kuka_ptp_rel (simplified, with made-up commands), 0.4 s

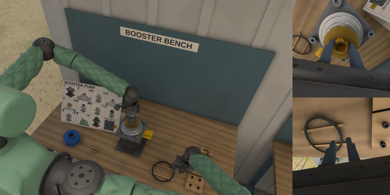R joints 85 85 -120 117 -93 51 -151, 516 -504 805, 0 26 -97, 0 -97 -26, 24. L joints 96 10 -109 104 92 -71 -153, 634 -176 975, 0 1 -100, 91 43 0, 35. Torso joints 753. Base. Camera -151 -510 1997, 68 22 -70, 34 -94 4

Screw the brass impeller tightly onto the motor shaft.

L: PTP_REL {A1 -0.07, A2 0.05, A3 -0.02, A4 0.03, A5 -0.12, A6 0.08, A7 -0.50}
L: GRIP(46.6)
